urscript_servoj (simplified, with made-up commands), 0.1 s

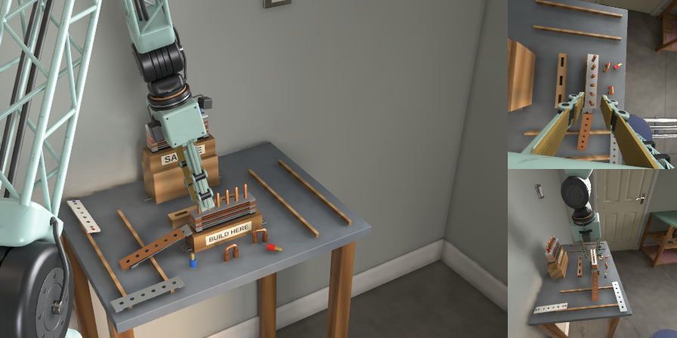R joints 37 46 112 -31 24 -95, 556 -490 935, -12 -17 -98, -99 8 11, 44. Torso joints 245. Base. Camera -598 18 1795, 74 -41 -53, -49 -87 -1
servoj([0.6520, 0.8111, 1.9617, -0.5397, 0.4179, -1.6521])
rq_move(191)
set_torso([0.245])
set_base([0.000, 0.000, 0.0000])

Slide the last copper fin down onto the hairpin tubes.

servoj([0.5860, 0.8079, 2.0280, -0.7683, 0.3909, -1.3488])
